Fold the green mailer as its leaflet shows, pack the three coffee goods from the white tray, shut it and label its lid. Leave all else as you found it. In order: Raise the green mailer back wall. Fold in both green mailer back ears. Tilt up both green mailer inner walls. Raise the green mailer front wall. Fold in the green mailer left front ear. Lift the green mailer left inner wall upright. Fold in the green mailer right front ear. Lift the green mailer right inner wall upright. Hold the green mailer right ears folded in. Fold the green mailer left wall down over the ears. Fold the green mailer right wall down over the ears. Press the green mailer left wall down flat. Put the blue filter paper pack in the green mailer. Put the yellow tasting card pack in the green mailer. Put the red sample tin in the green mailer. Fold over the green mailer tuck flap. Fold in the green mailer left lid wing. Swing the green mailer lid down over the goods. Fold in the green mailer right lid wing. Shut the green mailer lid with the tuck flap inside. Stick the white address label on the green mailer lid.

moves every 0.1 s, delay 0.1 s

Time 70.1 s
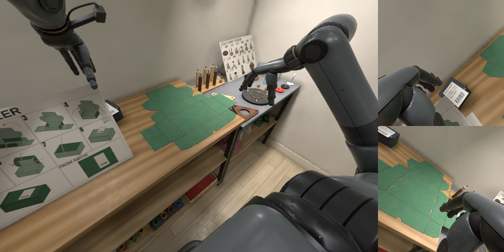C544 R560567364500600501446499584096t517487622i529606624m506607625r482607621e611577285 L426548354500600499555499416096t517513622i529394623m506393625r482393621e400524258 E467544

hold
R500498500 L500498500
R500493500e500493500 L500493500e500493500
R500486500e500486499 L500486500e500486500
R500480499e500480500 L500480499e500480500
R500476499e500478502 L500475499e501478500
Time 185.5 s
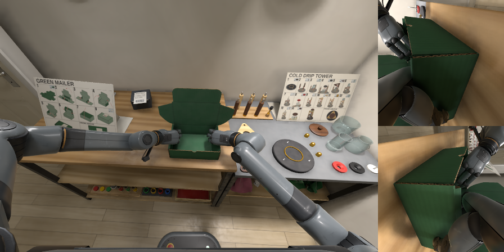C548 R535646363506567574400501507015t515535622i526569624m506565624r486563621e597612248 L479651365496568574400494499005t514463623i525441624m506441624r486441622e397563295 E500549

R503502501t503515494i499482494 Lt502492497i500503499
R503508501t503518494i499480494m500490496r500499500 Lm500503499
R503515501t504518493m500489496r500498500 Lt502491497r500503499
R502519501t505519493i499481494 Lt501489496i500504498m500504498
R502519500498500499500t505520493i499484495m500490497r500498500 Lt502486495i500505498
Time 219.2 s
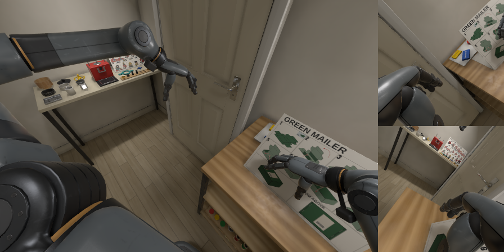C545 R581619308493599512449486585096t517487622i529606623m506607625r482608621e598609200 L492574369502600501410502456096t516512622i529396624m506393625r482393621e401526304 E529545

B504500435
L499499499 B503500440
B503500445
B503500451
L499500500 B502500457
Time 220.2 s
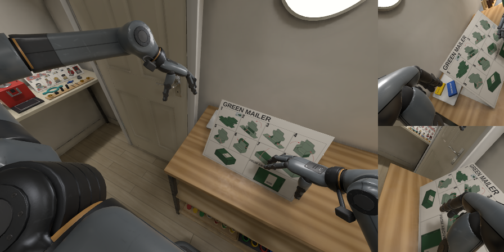C545 R581619308493599512449486585096t517487622i529606623m506607625r482608621e598609201 L491574369502600501410502456096t516512622i529396624m506393625r482393621e400526303 E529545

L498500499500499500500
L499500500
hold
R500500500
hold
hold
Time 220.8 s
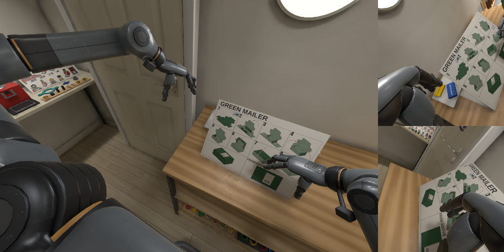C545 R581619308493599512448486584096t517487622i529606623m506607625r482608621e599609200 L491574369502600501411502455096t516512622i529396624m506393625r482393621e400526304 E529545

hold
hold
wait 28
B506500496
B516500490
B521500486
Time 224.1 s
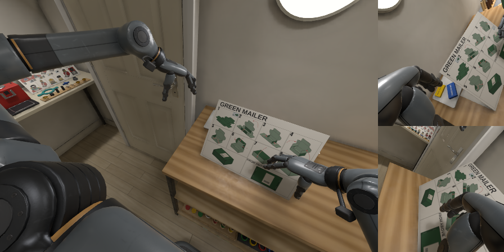C544 R581618308493599512448486584096t517487622i529606623m506607625r482608621e599609201 L491573369503600501411503455096t516512622i529396624m506393625r482393621e400526304 E529545

B515500488
hold
hold
hold
hold
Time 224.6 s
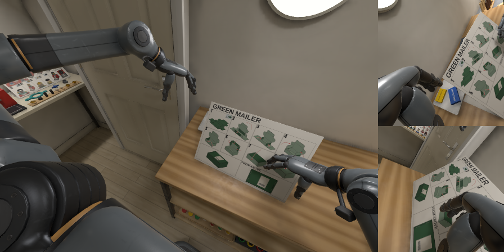C544 R581618308493599512448486584096t517487622i529606623m506607625r482608621e599609202 L491573369502600501411503455096t516512622i529396624m506393625r482393621e401526305 E529545

hold
hold
hold
hold
hold
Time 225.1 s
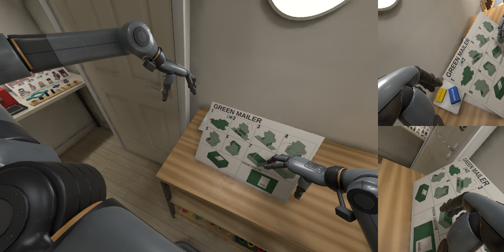C545 R581619308493599511448486584096t517487622i529606623m506607625r482608621e599609201 L491574369502600501411502455096t516512622i529396624m506393625r482393621e400526304 E529545

hold
hold
R501502501 L501502501
R500508500e500508500 L500508499e500508500
R499516499e500517500 L499516499e500517500
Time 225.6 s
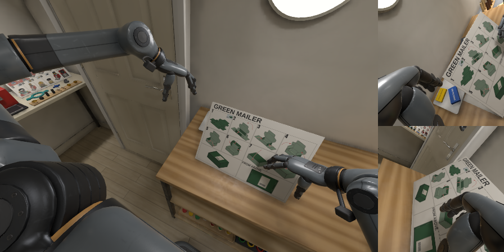C545 R581619308493599512448486584096t517487622i529606623m506607625r482608621e599609200 L491574369502600501411502455096t516512622i529396624m506393625r482393621e400526304 E529545

R500520499e500522500 L499520500e500522500
R500518500e501520500 L500518501e500520500
R500513501e501514501 L501513500e500514500
R500506500 L501505500
L500501499
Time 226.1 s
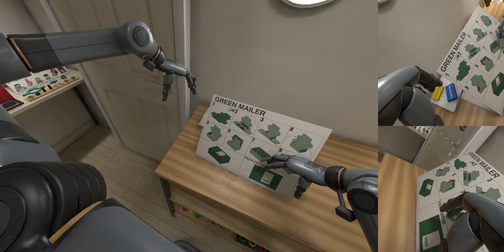C545 R581619308493599511448486584096t517487622i529606623m506607625r482608621e599609200 L491574369502600501411502455096t516512622i529396624m506393625r482393621e400526304 E529545

hold
hold
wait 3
Lt500503499i501495498m500499499
Lt500511496i501487494m500492496r500496498
Lt500517491i502481488m500487492r499492495
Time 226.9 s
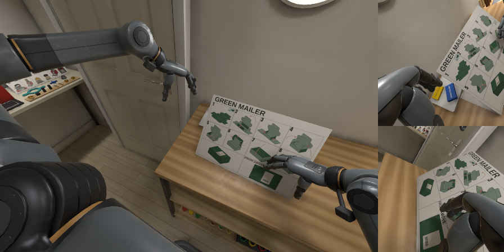C545 R581619308493599512448486584096t517487622i529606623m506607625r482608621e599609200 L491574369502600501411502455096t516514621i529394623m506393624r482393621e400526304 E529545

Lt500521486i502480486m500481486r498483488
Li502485487m500487489r498481486
Lm500488491r499487489
Lt501503497m500494495r499492493
hold
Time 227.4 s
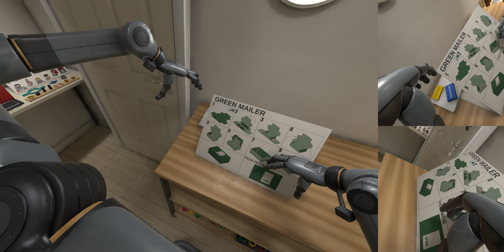C545 R581619308493599512448486584096t517487622i529606623m506607625r482608621e599609200 L491574369502600501411502455096t516536607i532371607m506371609r480372606e400526304 E529545

L500502500t500498501i500503503m500502502r500502502
L499515501500503500500i500503502m500501501
L498530501500506499500t499490507i500507504m500504502r501506505
L498537502500507499500t500497502i499505504m500504503
L498538502501508499500t500496505m500504504r501505504
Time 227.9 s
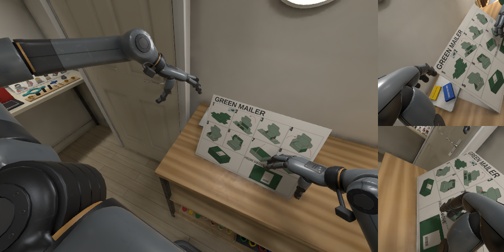C545 R581619308493599512448486584096t517487622i529606623m506607625r482608621e599609200 L491582369503600500408503461096t516531610i531375610m506372609r480374608e401527305 E529545

L498538501501508498500t500497504i500502503m500503504r501505504
L497539501501507498500t500495505i499505504m500504504r501505504
L497539501501507499500t500496503i499506504m500505504r501505504
L498538501500508499500t500495502i499507504m500507505r501505504
L499538501500508499500t500493503i499505504r501505504
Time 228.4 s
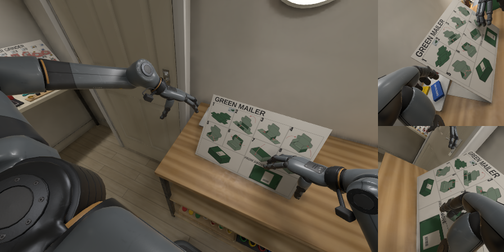C545 R581619308493599512448486584096t517487622i529606623m506607625r482608621e599609200 L490601370505600501404505473096t517526616i531381615m506378615r481381614e402529308 E529545

L500539500501506499500i500504503m500506503r500504503
L503540498501504499500t500497502i500501500m500501500r500503501
L507540495t500494502i500507502m500505501
L512532493501501500500t500504497i500502501m500502502
L516521490t500503497m500502502
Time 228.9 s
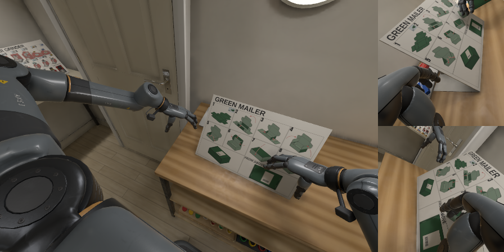C545 R581619308493599512448486584096t517487622i529606623m506607625r482608621e599609200 L491623369507600501402507483096t517519619i530387619m506385619r481387618e407533316 E529545

L519509488t500502499i500498500
L521502487t500490504i500505502m500503501e510497508
L522500487t500476506i499513504m500508502e511495508
L520499488t500501500i500498499m500499500
L503495498t500508497i501492497m500497499
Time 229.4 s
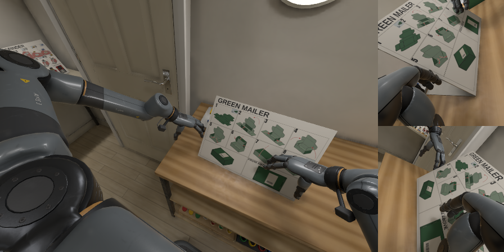C545 R581619308493599512448487584096t517487622i529606623m506607625r482608621e599609200 L502629362507600501402507483096t517507622i529397623m506391622r481387617e413534322 E529545

L486489509i501487495
L483491509t500505498i500495498m500499500
Li500499500
Li500502501
hold
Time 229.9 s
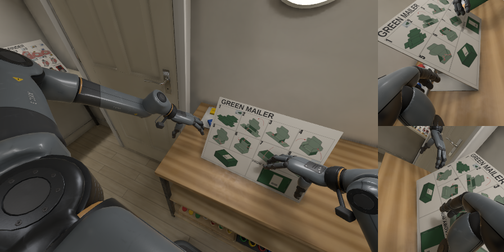C545 R581619308493599512448487584096t517487622i529606623m506607625r482608621e599609200 L499625364507600501402507483096t517519618i530386619m506387621r481387617e411533319 E529545

hold
hold
L510494522499499501500
L522488543499498502500
L530487550
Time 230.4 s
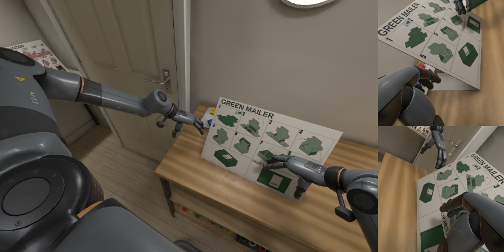C544 R581619308493599512448486584096t517487622i529606623m506607625r482608621e599609201 L502624371506600501402506482096t517519618i530388620m506387621r481387617e418533325 E529545

L532490548500498502500
L535493543500498502500
L539495538501498501500
L544500534501498501500
L548504530
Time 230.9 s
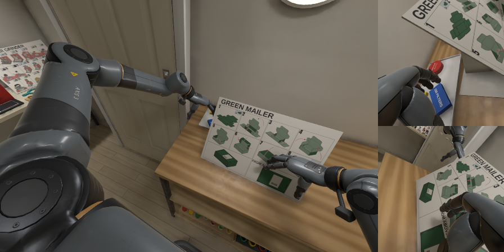C545 R581619308493599512448487584096t517487622i529606623m506607625r482608621e599609200 L518620392503600500402503480096t517519618i530388620m506387621r481387617e436536334 E529545

L545510525501498500500
L539516521
L526524514
L515528508
L506521504501499500500
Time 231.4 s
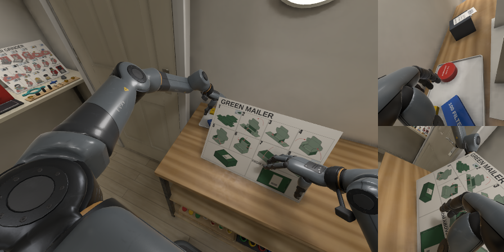C545 R581619308493599512448486584096t517487622i529606623m506607625r482608621e598609200 L540628405502600500403502477096t517519618i530388620m506387621r481387617e463553339 E529545

hold
hold
hold
hold
hold
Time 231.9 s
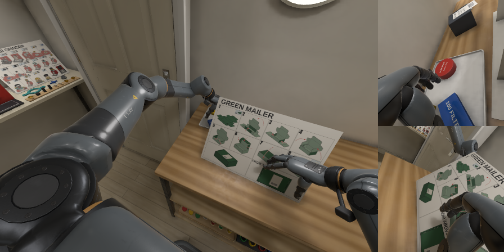C545 R581619308493599512448486584096t517487622i529606623m506607625r482608621e599609200 L541632406502600500403502477096t517519618i530388620m506387621r481387617e464554339 E529545

hold
L500500501
hold
hold
hold
L502517500
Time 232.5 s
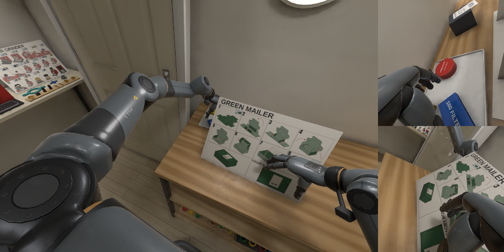C545 R581619308493599512448486584096t517487622i529606623m506607625r482608621e599609200 L541632406502600501403502477096t517519618i530388620m506387621r481387617e465555338 E529545

L505534501
L505539501
L503531501
L500517500
hold
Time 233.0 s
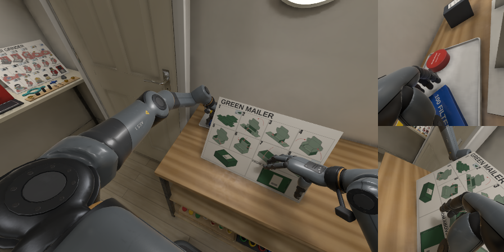C545 R581619308493599511448487584096t517487622i529606623m506607625r482608621e598609200 L542647406502600500403502477096t517519618i530388620m506387621r481387617e472570334 E529545

L500499500
Lt500498502i500502502m500503502r500502501
Lt500496503i499504503m500505503r500504503
Lt500494503i499507503m500506503
Lt500492503i499508503m500506501r500504503
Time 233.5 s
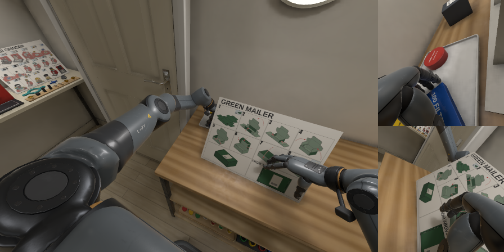C545 R581619308493599511448486584096t517487622i529606623m506607625r482608621e599609200 L542647406502600501403502477096t517517620i529390622m506390624r482389619e472569335 E529545

Lm500506500r501506501
Lt500498501i500500501r501507501
Lt500501500i500497499m500506500
Li500498499m500502501r500505500
Lt500490503i500505502m500503501
Lt500480505i499509503m500504501
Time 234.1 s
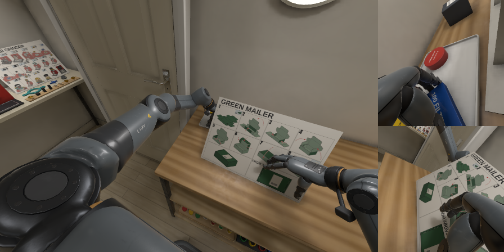C545 R581619308493599512448486584096t517487622i529606623m506607625r482608621e599609200 L543647406502600501403502477096t517515621i529394623m506398624r483399621e472569335 E529545

Lt501472505i499512503m500506500r500503501
Lm500507501r500504501
Li499512503m500508500r500505501
Li499512503
Li499512503
L500498500i499512503
L499483502
L498465504
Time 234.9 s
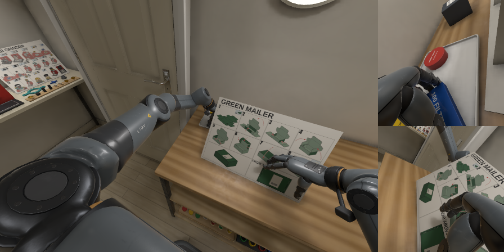C545 R581619308493599512448486584096t517487622i529606623m506607625r482608621e599609200 L542646406502600500403502477096t517511622i529396624m506398624r482398621e471567336 E529545

L496456504
L496455502e489463507
L497454501
L498452501
L498450499
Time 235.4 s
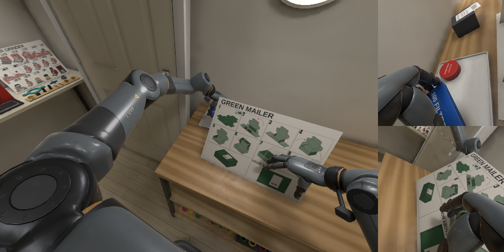C545 R581619308493599512448486584096t517487622i529606623m506607625r482608621e599609200 L541625408502600501403503477096t517511622i529396624m506398624r482398621e465551339 E529545

L498446497
L498443495
L499442493
L499444491t500476504i500512503m500509501
L500448488499502500500
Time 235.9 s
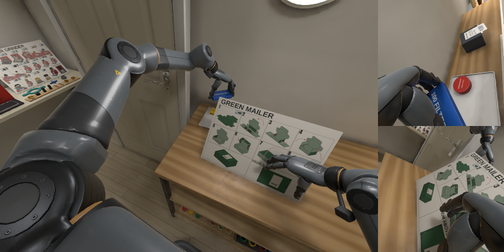C545 R581619308493599511448486584096t517487622i529606623m506607625r482608621e599609200 L540593406502600501403503477096t517511622i529396624m506398624r482398621e459529336 E529545

L501456482499503500500
L501465474500504500500
L502475464500506500500
L503483456500507500500e481477488
L504492449499509500500e481480487
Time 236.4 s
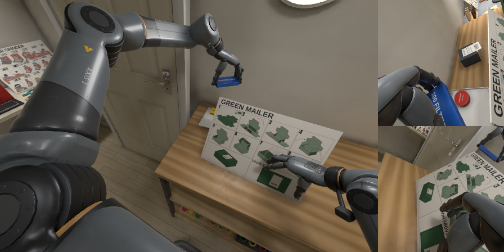C545 R581619308493599511448486584096t517487622i529606623m506607625r482608621e599609200 L541574392503600501401503484096t517511622i529396624m506398624r482398621e451516331 E529545

L504498448499509500500
L502500466499506500500
hold
Lt500476504i500511503r500506501
hold
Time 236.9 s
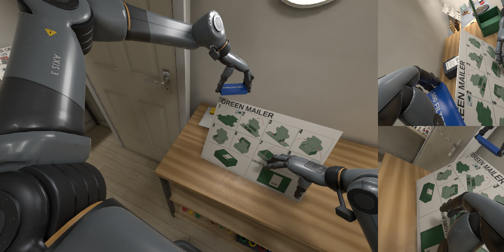C545 R581619308493599512448486584096t517487622i529606623m506607625r482608621e599609201 L542572375503600500400503494096t517511622i529396624m506398624r482398621e445511328 E529545

hold
hold
L500499499
L500499499
hold
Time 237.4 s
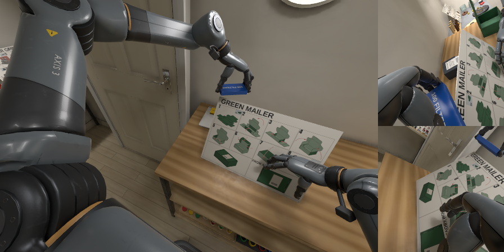C545 R581619308493599512448486584096t517487622i529606623m506607625r482608621e599609200 L543572375503600500400503494096t516511622i529396624m506398625r482398621e445511328 E529545

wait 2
B500500495
B500500486
B500500474
R501500499 L502500499 B500500464
B500500455
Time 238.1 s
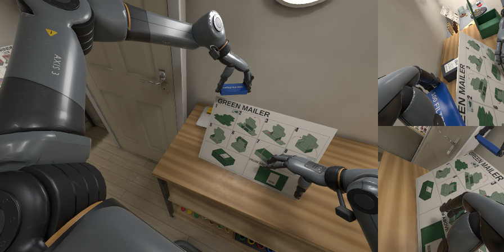C545 R581619308493599511448487584096t517487622i529606623m506607625r482608621e599609199 L543572375503600500400503494096t516511622i529396624m506398625r482398621e447511328 E529545

L502499499 B500500447
R501500499 L501499499i500511503 B500500440
B500500434
L501500499 B500500428
B500500424
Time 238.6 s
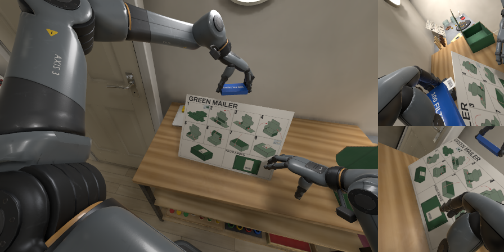C545 R581619308493599511448487584096t517487622i529606623m506607625r482608621e598609197 L543572375503600500400503494096t516511622i529396624m506398625r482398621e449511329 E529545

B500500420
Li500511503 B501500419
R500499499 Li500511503 B501500418
Li500511503 B500500419
Li500511503 B500500421
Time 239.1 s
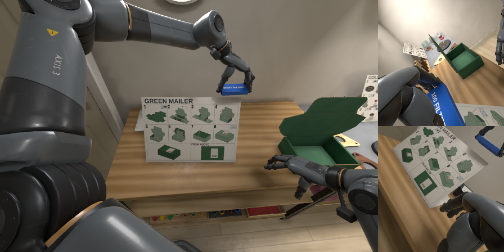C545 R581619308493599511448486584096t517487622i529606623m506607625r482608621e598609197 L543572375503600500400503494096t516511622i529396624m506398625r482398621e449511329 E529545

L500499499501501500500i500511503r500507501 B500500424
Li500511503 B500500429
L499500500500500500500i500511503 B500500435
Li500511503r500507502 B500500443
Li500511503r500507502 B500500451
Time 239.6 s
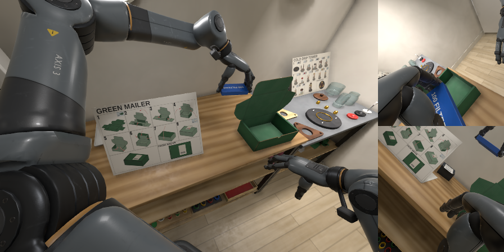C545 R581619308493599512448486584096t517487622i529606623m506607625r482608621e599609200 L543572375503600500400503495096t516511622i529396624m506398625r482398621e446511328 E529545

R499500500 Li500511503r500506501 B500500460
R499500501 L498499500i500511503r500505501 B501500469
R499500501 Li500511503r500505501 B501500479
Li500511503r500506501 B500500489
R498500501 L498500501i500511503r500506501
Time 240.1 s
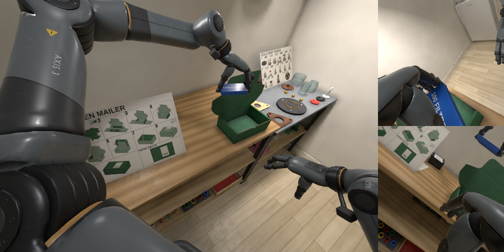C545 R581619308493599512448486584096t517487622i529606623m506607625r482608621e598609200 L543572375503600500400503495096t516511622i529396624m506398625r482398621e445511328 E529545

R498499500 L498500500i500511503r500506501
Li500511503r500506501
Li500510503r500506501
Li500510503r500506501
Lt500477504i500511503r500506501
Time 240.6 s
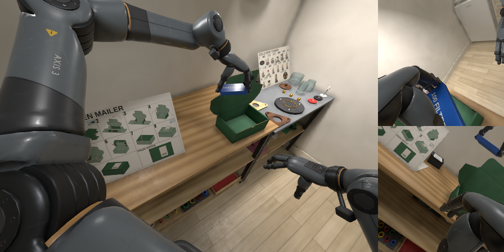C545 R581619308493599511448486584096t517487622i529606623m506607625r482608621e599609200 L543572375503600500400503495096t516511622i529395624m506398625r482398621e445511327 E529545

Li500511503r500506501
Li500510503r500506501
Li500510503r500506501
Li501510503r500506501
L507509504500496500500i501510503r500506501
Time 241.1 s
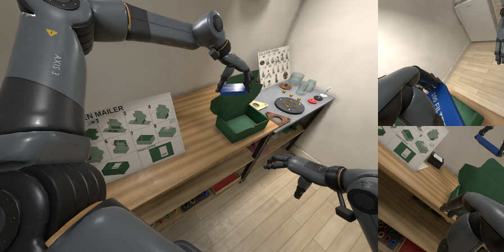C545 R581619308493599512448486584096t517487622i529606623m506607625r482608621e599609200 L543572375503600500400503495096t516511622i529396624m506398625r483398621e445511328 E529545

L520526511500490500500i501510503r500506501
L529539516500485500500i501510503r500506501
L532543517500484500500i501510503r500506501
L531543517501484500500i501510503r500506501
L528543516501485500500t501476505i501510503r500506501
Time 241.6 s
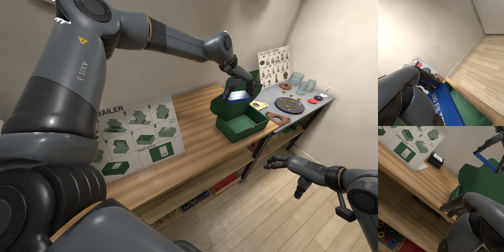C545 R581619308493599511448487585096t517487622i529606623m506607625r482608621e599609200 L555588381502600500404502473096t516511622i529396624m506398625r483399621e461517332 E529545

L525544514501486499500i501510503r500506501
L523547514501487499500i501510502m500507500r499506501
L520549514501489499500i501509503r499506501
L518550513501491499500i501509503r499506501
L512540510501493500500t501475505i501509502r499505501
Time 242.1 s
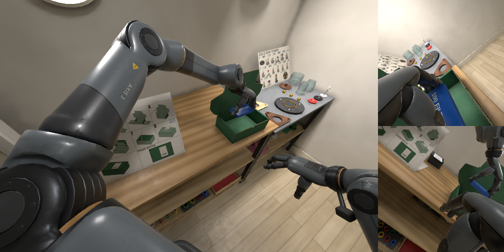C545 R581619308493599512448487584096t517487622i529606623m506607625r482608621e599609200 L567613389502600501412502452096t516513622i529396624m506398625r483399621e478532334 E529545

L505520504i501509503r499506501
L501503501i501510503r499506501
Li501509503r499506501
Li501510503r499506501
Li501510503r499506501
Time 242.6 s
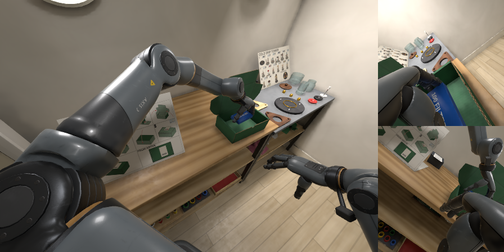C545 R581619308493599512448486584096t517487622i529606623m506607625r482608621e599609201 L570621391502600502415503448096t517512622i529395624m506398624r483399621e481536334 E529545

Li501510503r499506501
L500501501i501510503r499506501
Li501509503r499506501
Li501509503r499506501
Li501510503r499506501
